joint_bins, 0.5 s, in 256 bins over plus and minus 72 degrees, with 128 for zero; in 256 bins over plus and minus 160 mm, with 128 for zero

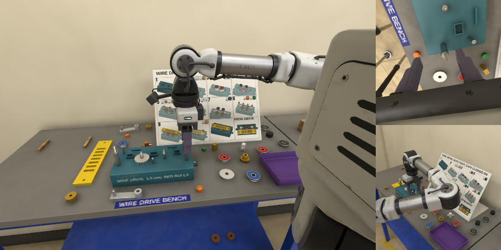R joints 42 99 -76 128 -74 95 -3, 576 144 120, 1 0 -100, 100 0 1, 57. Torso joints 605. Base. Camera 143 184 412, 88 -9 -47, -11 -99 -1

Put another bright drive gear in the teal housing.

161 119 129 143 124 131 109 131 128 128 128 128
